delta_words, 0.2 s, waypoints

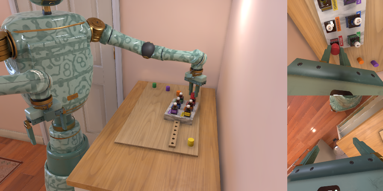R -346 498 668, 0 100 0, 66 0 75, 110. L 281 553 1112, 0 100 1, -67 -1 74, 26. Base. Camera 1526, 0 45 89, 100 0 0

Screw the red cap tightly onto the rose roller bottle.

R right 0 L down 2 cw 31 close 3 B500500500
